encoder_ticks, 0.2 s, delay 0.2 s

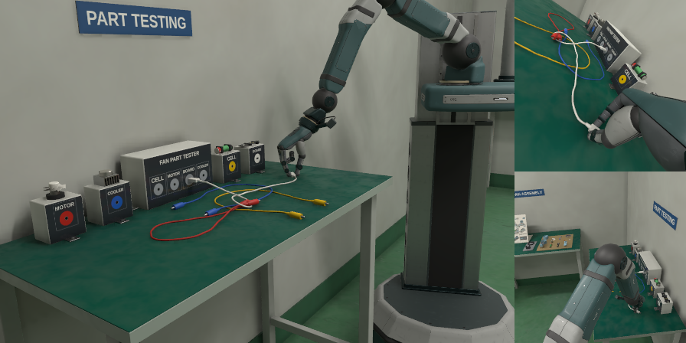R joints 61 52 104 -13 7, 361 -498 815, 6 4 -100, 41 -91 -1, 3, tips 15 33 125, 16 57 125, 7 45 62. Torso joints 671. Base. Camera 1696 -251 1148, -94 -25 -24, -25 97 -3
2739,2644,3230,1902,2123,3,15,33,125,16,57,125,7,45,62,671,0,0,2048

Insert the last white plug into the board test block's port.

2723,2647,3228,1890,1867,0,17,42,122,17,49,122,7,45,63,671,0,0,2048
